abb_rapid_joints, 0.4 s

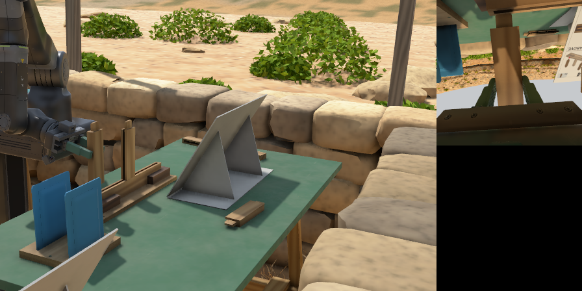R joints 65 58 111 112 72 11, 426 -265 176, 97 0 -23, 0 100 0, 45. Torso joints 529. Base. Camera 1304 -1474 615, -38 88 -27, 91 41 4
MoveAbsJ [65.2,57.5,110.7,112.0,72.2,11.3], vmax, fine, tool0;
g_MoveTo 44.7;
Set_torso [529.0];
Set_base [0.0,0.0,0.0];

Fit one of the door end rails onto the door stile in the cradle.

MoveAbsJ [65.4,59.7,110.0,112.2,72.8,9.9], vmax, fine, tool0;
g_MoveTo 34.7;
Set_base [-0.1,0.0,0.0];
